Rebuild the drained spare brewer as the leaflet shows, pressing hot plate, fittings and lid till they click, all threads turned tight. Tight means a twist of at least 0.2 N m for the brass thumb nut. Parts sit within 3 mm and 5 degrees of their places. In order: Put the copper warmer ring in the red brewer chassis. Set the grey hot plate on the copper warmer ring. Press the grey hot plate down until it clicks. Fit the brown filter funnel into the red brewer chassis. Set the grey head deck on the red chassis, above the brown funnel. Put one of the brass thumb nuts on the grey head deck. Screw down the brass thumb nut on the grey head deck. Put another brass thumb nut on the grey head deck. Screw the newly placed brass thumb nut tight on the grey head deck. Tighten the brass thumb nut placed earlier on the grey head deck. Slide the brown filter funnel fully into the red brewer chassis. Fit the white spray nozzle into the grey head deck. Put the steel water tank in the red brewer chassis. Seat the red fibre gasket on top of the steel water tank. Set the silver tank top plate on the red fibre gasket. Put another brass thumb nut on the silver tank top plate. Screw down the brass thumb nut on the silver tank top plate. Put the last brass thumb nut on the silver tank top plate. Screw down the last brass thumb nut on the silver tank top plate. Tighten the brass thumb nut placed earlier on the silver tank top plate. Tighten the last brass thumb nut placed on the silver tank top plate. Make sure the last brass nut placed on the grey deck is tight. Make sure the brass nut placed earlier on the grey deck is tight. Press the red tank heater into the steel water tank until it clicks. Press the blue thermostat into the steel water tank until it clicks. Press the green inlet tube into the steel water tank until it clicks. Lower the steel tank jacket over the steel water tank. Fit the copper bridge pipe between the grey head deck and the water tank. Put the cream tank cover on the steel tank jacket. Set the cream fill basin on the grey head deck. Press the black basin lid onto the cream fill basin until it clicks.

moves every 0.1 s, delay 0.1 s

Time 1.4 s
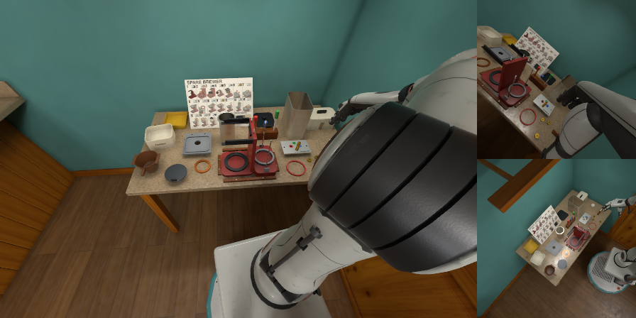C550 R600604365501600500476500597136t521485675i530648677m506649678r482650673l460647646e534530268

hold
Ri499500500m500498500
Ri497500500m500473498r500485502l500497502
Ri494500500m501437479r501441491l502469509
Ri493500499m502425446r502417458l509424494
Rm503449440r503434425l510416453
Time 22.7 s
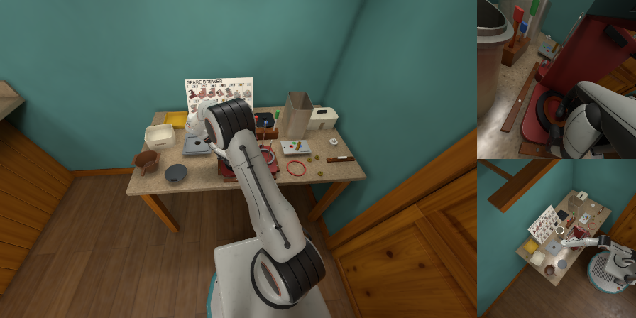C550 R490688403501600502598500482011t525543655i525588656m509562600r486558589l469556581e499566330

R489489499t500502500m500500503r500500503l501500502
R481487498t500504499m500500503r500500503l501500502
R476489497
R478493497l500499501
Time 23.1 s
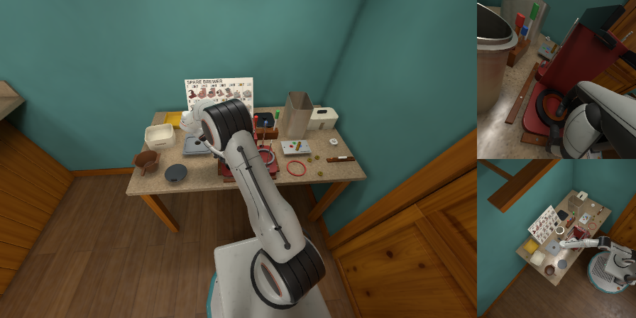C550 R484684403501600502598499482010t525544655i525588656m509562604r486558593l470556584e497566329

R484496498t500501500
R493498499
hold
hold
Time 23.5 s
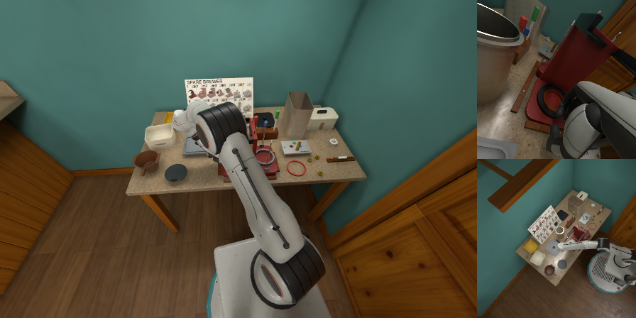C550 R478683402501600502598499482009t525545655i525588656m509562605r486558593l469555585e494568328

R499498498500498501500
R495498497500495501500
R491496494500491500500
R488495492500487500500
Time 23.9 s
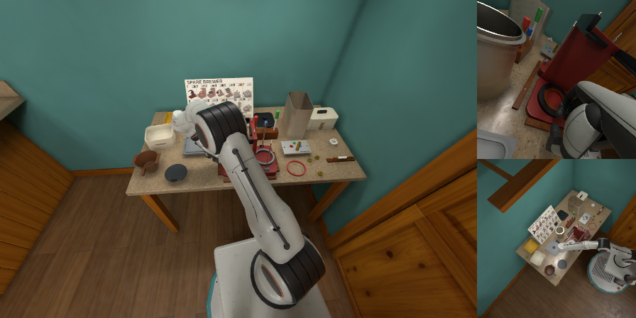C550 R476683401500600502599500487008t525545655i525588656m509562605r486558593l469555585e494567327

R484494490500484500500
R482494488500482500500
R481493487500480500500
R481493488500481501500
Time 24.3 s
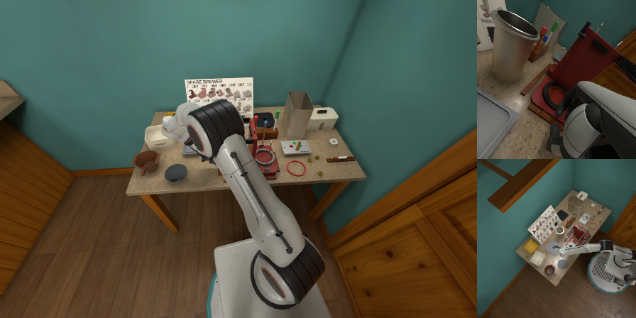C550 R469680397501600501599499512008t525545655i525588656m509562605r486558593l469555585e492562321

R481493489500481501500
R481493488500481500500
R481493488500481500500
R481493488500481501500
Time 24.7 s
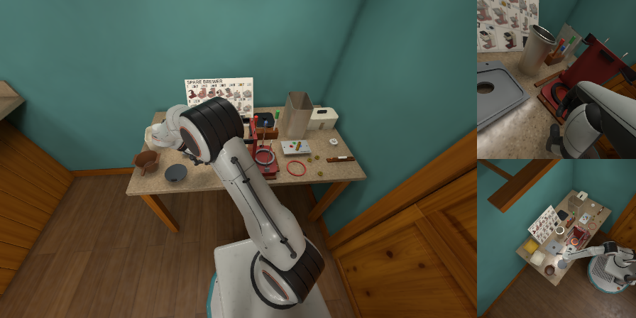C550 R460678392500600501591499541008t525545655i525588656m509562605r486558593l469555585e491556314

R481493488500481501500
R481493488500481501500
R481493488500481501500
R481493488500481501500
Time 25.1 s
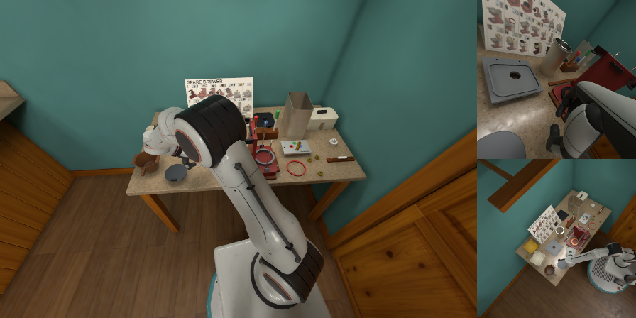C550 R451675387500600501576500565008t525545655i525588656m509562605r486558593l469555585e492551307

R481493488500481500500
R481493489500481500500
R481493489500481501500
R481493488500481501500
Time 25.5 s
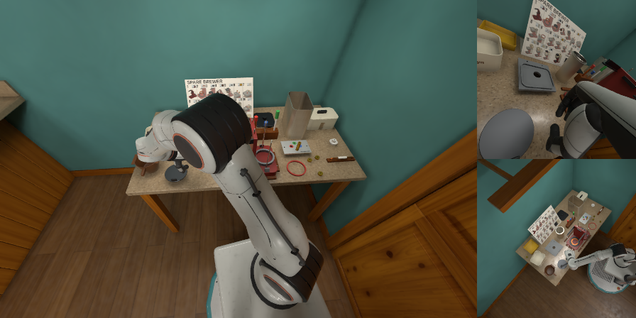C550 R442673382500600501553499584008t525545655i525588656m509562605r486558593l469555585e494547301

R481493488500481501500
R481493488500481501500
R481493488500481501500
R482493488500481501500
